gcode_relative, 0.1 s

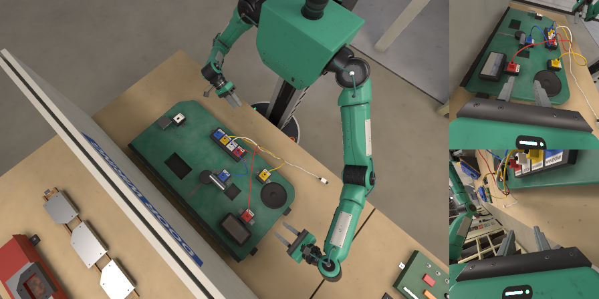R 331 -80 176, -6 83 -56, 12 -55 -83, 42. L 638 469 206, 1 -82 -57, -100 -2 1, 42. Base. Camera 788 293 1145, -23 -24 -94, -71 71 0

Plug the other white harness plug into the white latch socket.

T1 G91 G1 X-4.2 Y27.9 Z-2.9 A0.4 B-5.0 C3.9 S41.7
T2 G91 G1 X-7.1 Y3.4 Z0.7
